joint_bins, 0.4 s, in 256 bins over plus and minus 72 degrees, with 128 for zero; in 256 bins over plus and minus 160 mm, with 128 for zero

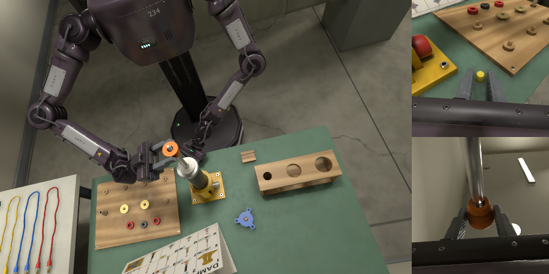R joints 61 48 -90 90 42 48 90, 542 -39 1167, 11 88 46, -99 13 -2, 42. L joints 31 19 -98 71 23 -7 -133, 442 -114 715, 57 -70 -44, -77 -63 0, 21. Torso joints 765. Base. Camera 820 118 1745, -44 -8 -89, 25 94 -21

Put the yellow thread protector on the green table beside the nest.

128 127 128 127 128 128 128 76 128 128 128 128 128 128 128 75 128 128 128 128
